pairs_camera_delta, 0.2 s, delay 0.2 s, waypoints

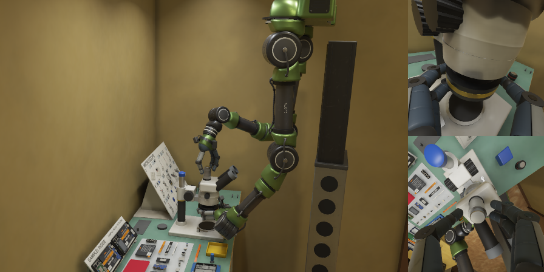R 13 141 1656, -2 97 26, 66 -18 73, 48, tips 0 -32 145, 12 34 146, -12 32 147. L 26 319 1695, -53 -5 85, 83 -21 51, 71, tips 0 45 145, 12 -53 146, -12 -32 145. Base. Camera 1591, 3 -97 -23

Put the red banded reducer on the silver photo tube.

R: position x=-1 y=-24 z=-2 rotation rx=+0.0 ry=-0.1 rz=+0.0 grip=+1 thumb thumb_x=+0 thumb_y=-1 thumb_z=+1 index index_x=+0 index_y=-1 index_z=+1 middle middle_x=+0 middle_y=+1 middle_z=+0 | L: position x=+0 y=-1 z=+0 rotation rx=-0.1 ry=+0.2 rz=-0.1 grip=-15 thumb thumb_x=+0 thumb_y=-13 thumb_z=+0 index index_x=+0 index_y=+24 index_z=-1 middle middle_x=+0 middle_y=+2 middle_z=+0 | base forward=+1 left=+0 turn_left=+0.0
